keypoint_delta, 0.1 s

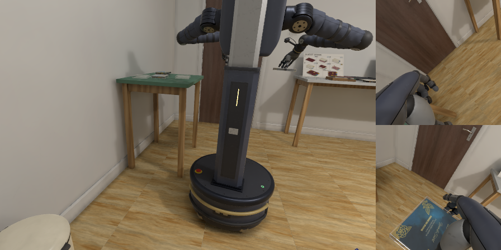R 698 58 1450, -24 97 6, 14 -3 99, 96, tips 18 -19 120, 24 129 111, 4 108 125, -12 104 123, -37 121 88. L 320 48 1613, 0 100 0, -36 0 -93, 44, tips 15 -6 125, 15 -87 125, 6 -44 74, -10 -40 66, -21 -39 60. Base. Camera 956, 1 34 94, 100 -4 0

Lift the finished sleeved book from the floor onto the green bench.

R499500500t497514505i500500501m500495501r502485502l500501499 L500500500501500504498500496t500499500i500500500m500500500r500500500l501500500 B565501517
